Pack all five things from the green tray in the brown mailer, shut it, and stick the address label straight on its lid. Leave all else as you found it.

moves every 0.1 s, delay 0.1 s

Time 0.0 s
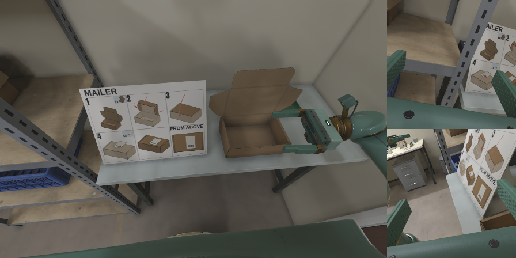C554 R560597321401513504504505600110e620588247 L377591263506509599600494495110e439599183

hold
R500497500e504493500 L500497500e498493493
R500489500e509480501 L500490499e495479484
R500480499e511469501 L500481499e493468479
R500475499e511464501 L500475499e492464480
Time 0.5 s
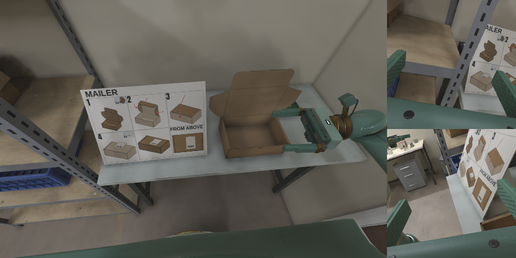C554 R560596321401513504504505600110e622587247 L377590264506509599600494494110e438598180

R500475500e509466501 L500475500e493465482
R500478501e507469502 L500477500e493467485
R500484500e504473502 L500484500e495471489
R500492500e503481501 L500492500e496479492
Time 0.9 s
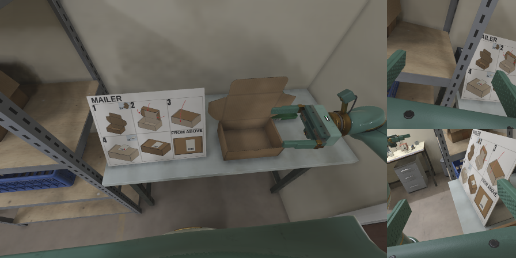C554 R560596324401513503504505600110e626581251 L376590266506509599600494494110e434591174

Re502491501 L500498500e498490495
hold
hold
hold
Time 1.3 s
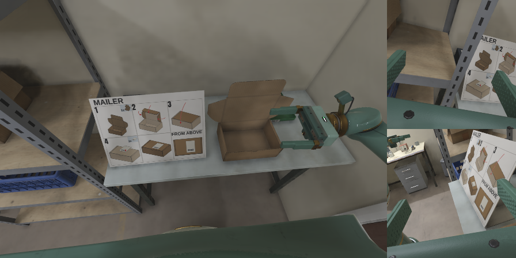C554 R560597324401513504504505600110e627580251 L376591266506509599600494495110e434590173

R499511500499505500500
R497523500498510500495
R495532499498515500500
R494536498498518500496
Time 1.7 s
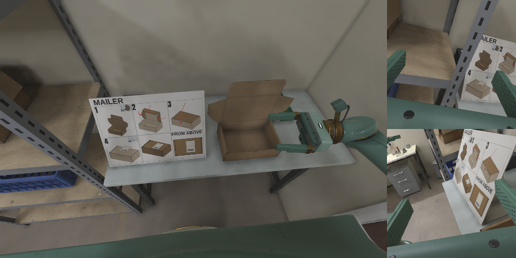C554 R559603324402513513514507599105e625582248 L376591266506509599600494495110e434590173

R495535496498520501500
R497531495499520501497
R499527494499520501500
R501523494500520501496
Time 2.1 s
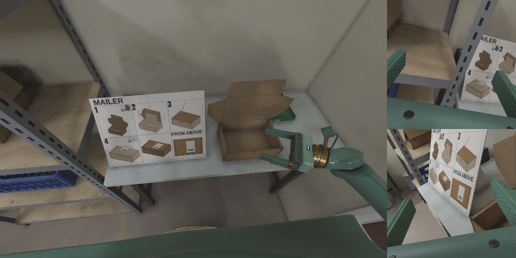C554 R557619322411512543545509589098e616592230 L376591266506509599600494495110e434590173

R503519494500520500500
R505517494499520500497
R508515493499520499500
R510513493499520499497
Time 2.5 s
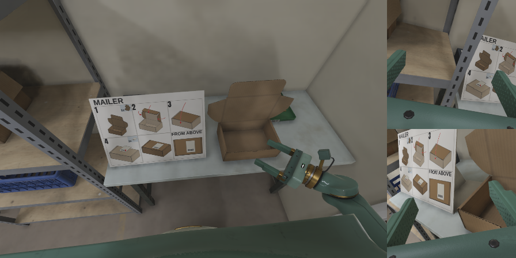C554 R559626320425513565566509575091e608595218 L376591266506509599600494495110e434590173

R512511493499520498500
R514510493498520498497
R516509493498519497500
R518509493497519497497
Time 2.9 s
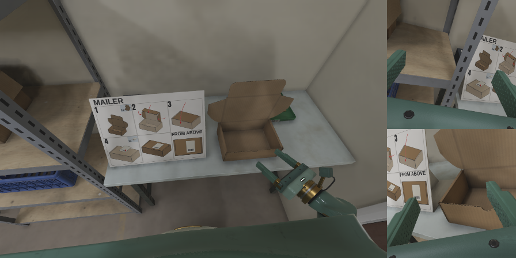C554 R566631316450517585587508549085e594596202 L376591266506509599600494495110e434590173

R519509492496519497500
R520508490495519497497
R521507489494519496500
R521508488493518496497
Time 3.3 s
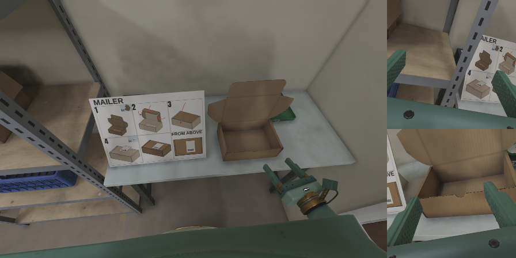C554 R573634313473524593596506527079e587594196 L376591266506509599600494495110e434590173

R521509487492518497500
R521509486491518498497
R521509484490517498500
R521509483489517499497
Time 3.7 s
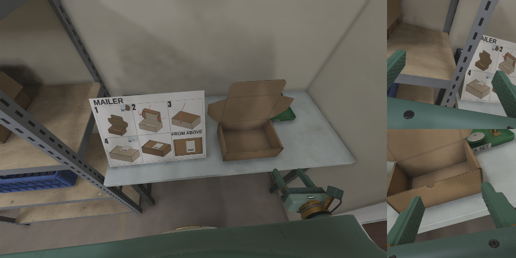C554 R583637306501537593600503497073e597586192 L376591266506509599600494495110e434590173

R518510482488516500500
R515510480488515500497
R513510479487515501500
R510510479486514503500
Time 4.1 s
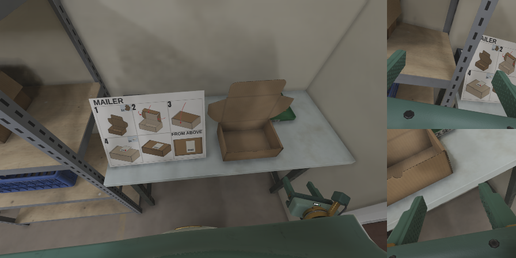C554 R590641299519550584597501477067e600583191 L376591266506509599600494495110e434590173

R507509482488511503500
R504506487491508503500
R501503493494505502500
R500501497497502500497
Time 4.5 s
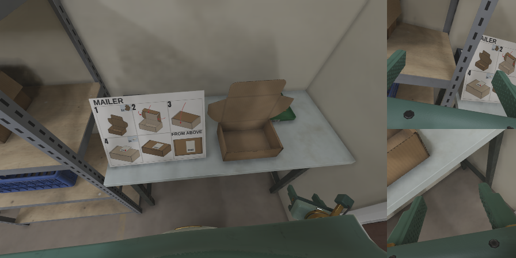C554 R592644292529564571592501462067e600582190 L376591266506509599600494495110e434590173

R500500500500500500497
hold
R501500500500500500500
hold
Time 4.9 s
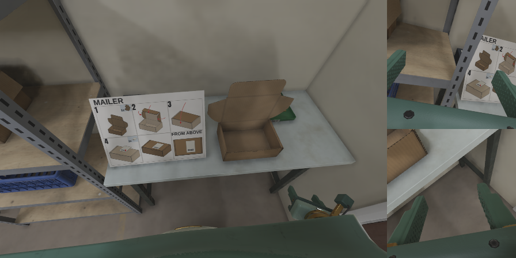C554 R592644292529564571592501462064e600582190 L376591266506509599600494495110e434590173

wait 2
B500498503
B502492512
B504483525
B505473538
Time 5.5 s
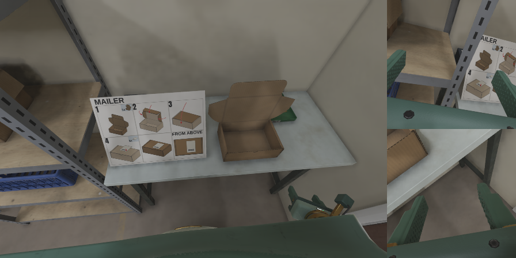C554 R593644292529564571592500462064e602582192 L377591267506509599600493494110e437590173

R502501501 B507465550
B509459560
B511454567
B512449574
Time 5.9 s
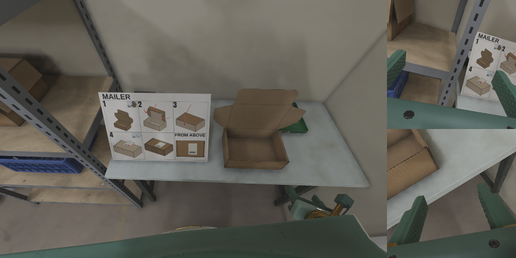C554 R592644292529564571592500462064e603582194 L376591267506509599600494494110e438590172

B513448576
B513448576
B512449573
B511453568
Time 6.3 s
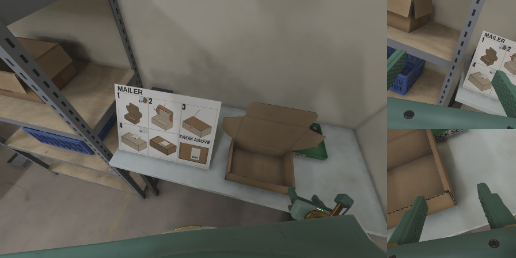C554 R592644292529565571592500462064e603582194 L376591266506509599600494495110e438590172

B510458561
B508465551
B506472540
B504481528
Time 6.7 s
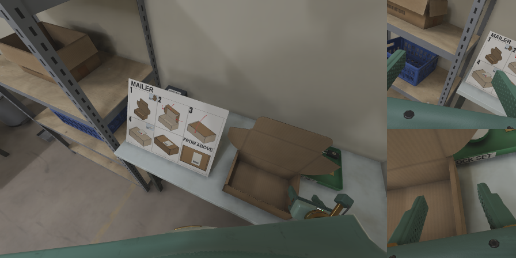C554 R592644292529565571592500462064e599582190 L376591266506509599600494495110e433590173

R499499500 B501491514
hold
hold
hold
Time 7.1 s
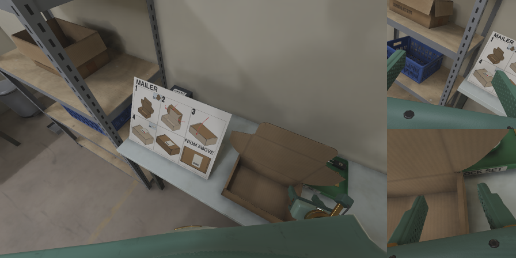C554 R592644292529565571592500462064e599582190 L376591266506509599600494495110e434590173

hold
hold
hold
R499504497498502501497
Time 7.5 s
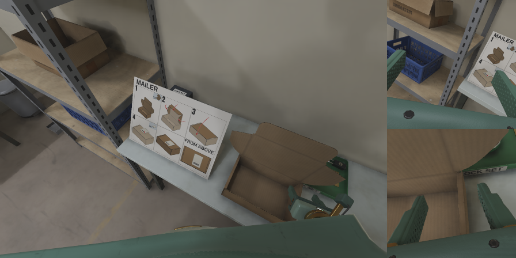C554 R592644292529565571592500462064e599582190 L376591266506509599600494495110e434590173

R499509495495503502500
R499515492492505504494
R499520490489506505500
R499524490490506505494
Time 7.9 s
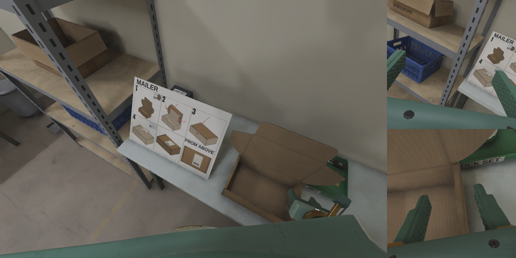C554 R592649289530571563590501457055e599584192 L376591266506509599600494495110e434590173

R499526492492505504500
R500524496495503502497
R500519500
R501511501
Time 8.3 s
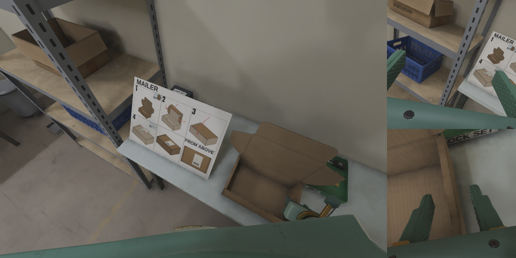C554 R592659287530578554587500451046e597588195 L376591266506509599600494495110e434590173

hold
hold
R499499500500500500494
hold
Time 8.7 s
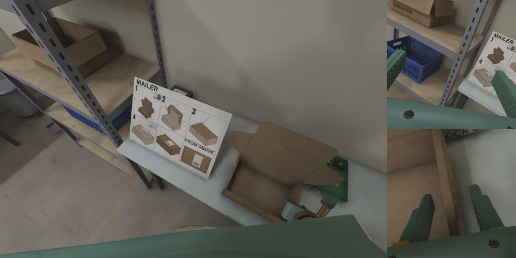C554 R592661287530579554587500451040e597589195 L376591266506509599600494495110e434590173

R500500500500500500494
hold
R500500500500500500494
hold
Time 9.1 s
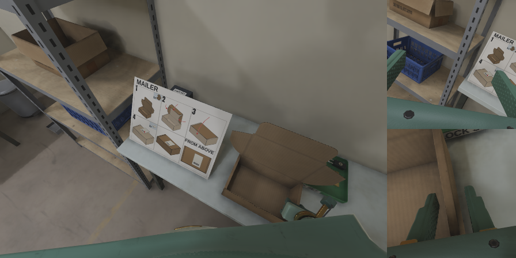C554 R592661287530579554587500451034e597589195 L376591266506509599600494495110e434590173

R500500500500500500494
hold
R500499500500500500494
hold
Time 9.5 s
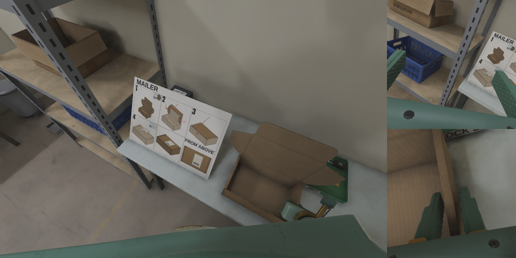C554 R592661287530579554587500451022e597589195 L376591266506509599600494495110e434590173

R500500500500500500494
hold
R500500500500500500497
hold
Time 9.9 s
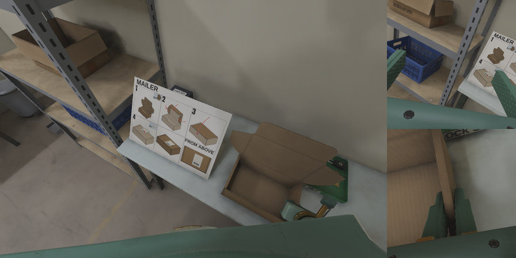C554 R592661287530578554587500451010e597589195 L376591266506509599600494495110e434590173

hold
hold
R503499497500497501497
R506499495500493501500
R506499495500488501500
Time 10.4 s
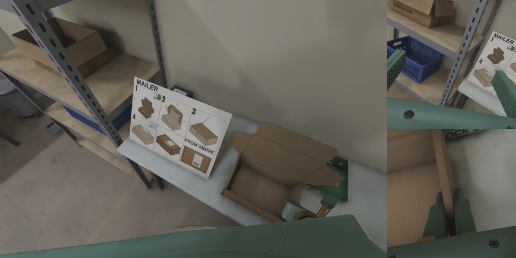C554 R592661286529579554588500453010e598588195 L376591266506509599600494495110e434590173

R505499497500484500500
R502498502500482500500
R499498507500482500500
R495499511500482500500
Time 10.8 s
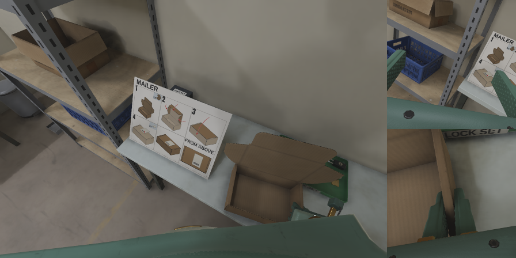C554 R594661286517579559596500473010e611579198 L376591266506509599600494495110e434590173

R492500515500482501500
R490499519500481501500
R488499521500481501500
R485499523500481500500
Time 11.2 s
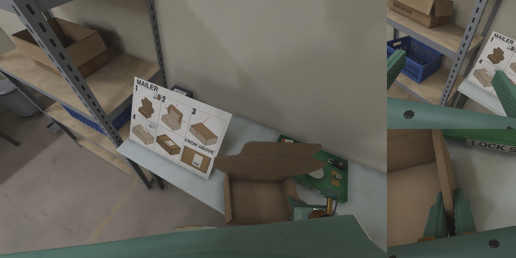C554 R591661292500579561600500500010e623574210 L376591266506509599600494495110e434590173

R484499525501481500500
R483498526500482501500e513497540
R483498527500483501500e510497540
R483499527500484501500
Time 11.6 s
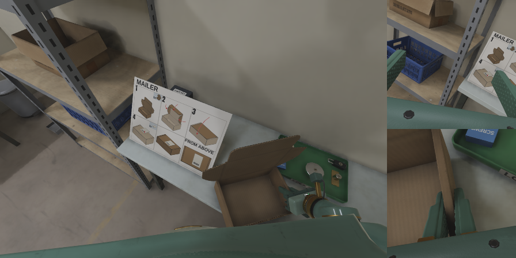C554 R583661303481579558595500530010e631572231 L376591266506509599600494495110e434590173

R483499526500486501500
R486498522500489500500
R490498516500492500500
R495499509500495501500
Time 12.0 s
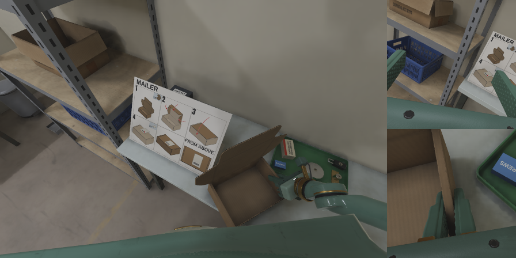C554 R577661313471579554588500548010e632572244 L376591266506509599600494495110e434590173

hold
hold
hold
R500499500500500500525
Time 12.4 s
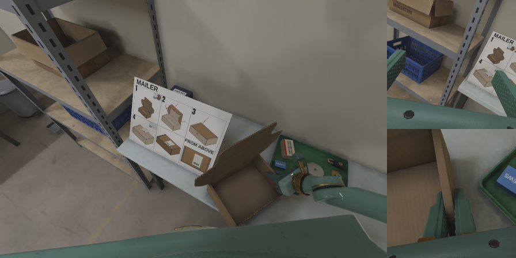C554 R576661315468579553586500551010e632571245 L376591266506509599600494495110e434590173

hold
hold
hold
R499495499
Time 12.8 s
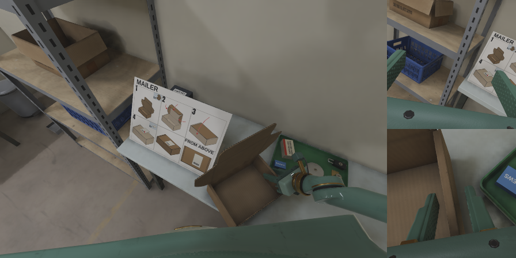C554 R576661315468579553586500551035e632571246 L376591266506509599600494495110e434590173

R499485499
R507475499500503500513
R519469500500507500500
R531475502500512500514
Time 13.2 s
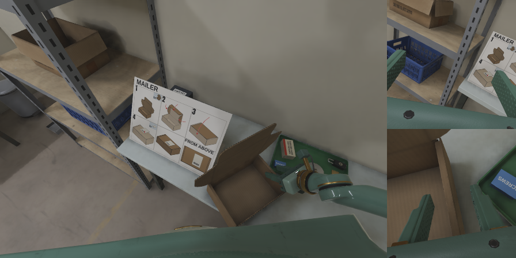C554 R578653315470579554588500548048e634566246 L376591266506509599600494495110e434590173

R540490505501516501500
R547501506501518500513e502494486
R550504505501519500500e500500482
R550505504501520500513e499502485
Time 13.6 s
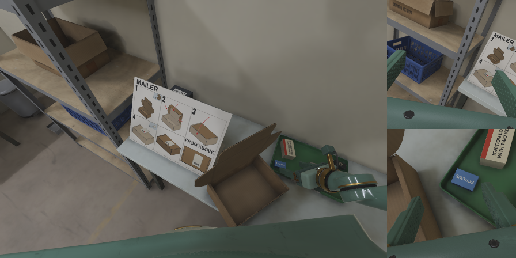C554 R598649317485578561597501523075e638557241 L376591266506509599600494495110e434590173

R550505504501520500500
R549504505501520499512
R547504504501519499500
R541504503501516500505
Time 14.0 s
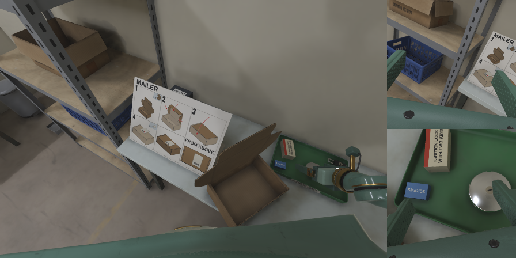C554 R616651318500578563600500499100e638557238 L376591266506509599600494495110e434590173

R531503502501512500500
R519502501501508499500
R508500500
hold
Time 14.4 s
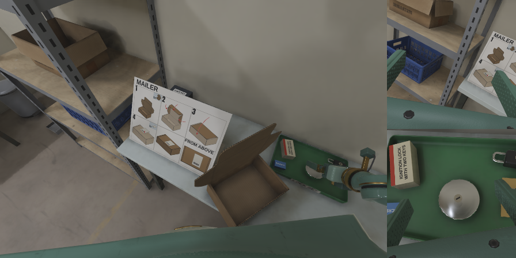C554 R628652319511577563599500483105e637559235 L376591266506509599600494495110e434590173

hold
hold
R501507503
R502514505
R503520506
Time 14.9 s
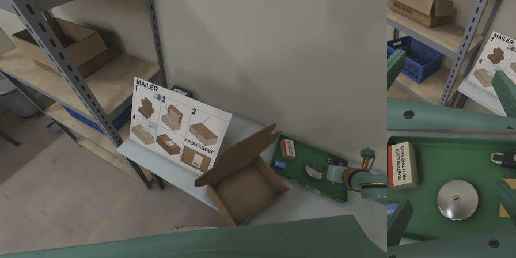C554 R628654320511577563599500483105e636562236 L376591266506509599600494495110e434590173

R503523505
R502523504
R501522502
R500518500
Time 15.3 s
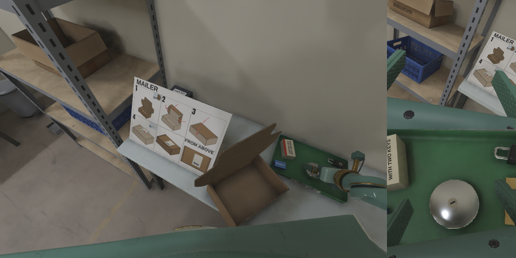C554 R629663322511577563599500483105e633569237 L376591266506509599600494495110e434590173

R500515500
R500509500
hold
hold
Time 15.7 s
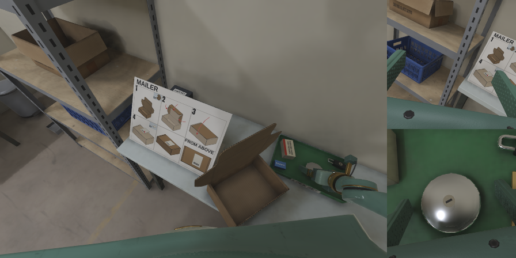C554 R629669322511577563599500484105e630575238 L376591266506509599600494495110e434590173

R500499499500501500492
hold
R500500500500500500492
R500500500500500500492
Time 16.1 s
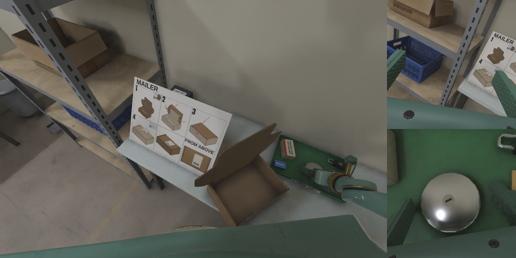C554 R629669322511577563599500483097e630575237 L376591266506509599600494495110e434590173

R500500500500500500492
R500500500500500500492
R500499500500500500492
R500499500500500500492
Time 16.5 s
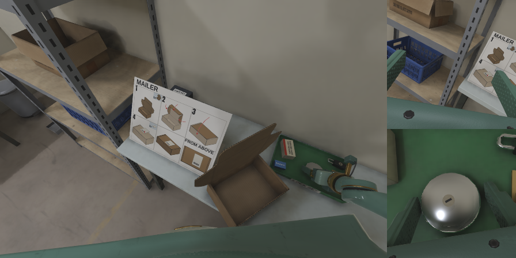C554 R629669322511577563599500483081e630575238 L376591266506509599600494495110e434590173

R500500500500500500492
R500500500500500500492
hold
R500500500500500500492
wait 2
R500491500
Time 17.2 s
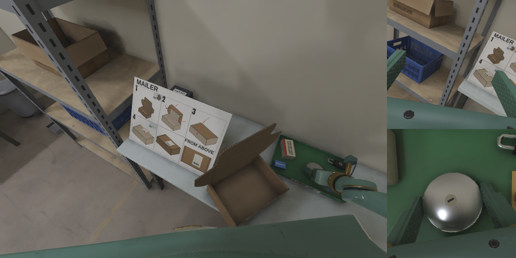C554 R629669322511577563599500483072e630575238 L376591266506509599600494495110e434590173

R498480500e509483499
R491467500499497500500e513473498
R483461498499495500500e515465501
R470463496499492500500e514464505
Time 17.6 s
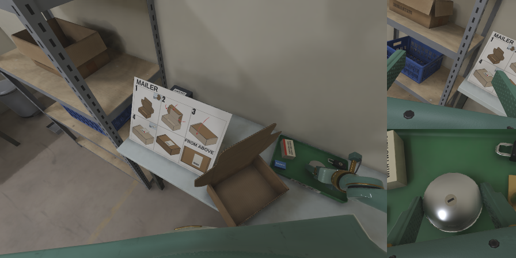C554 R627661322510577563599500484072e633568237 L376591266506509599600494495110e434590173

R459470495498489500500e510471509
R451477494498486500500
R448483494498485500500
R448487493498485500500
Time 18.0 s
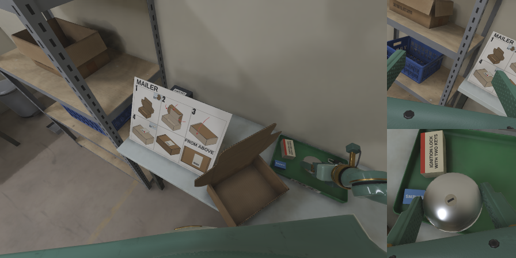C554 R612648319501579562600499499072e638556240 L376591266506509599600494495110e434590173

R447489493497485500500
R446491492497485500500
R446493492497485500500
R446496492498486500500
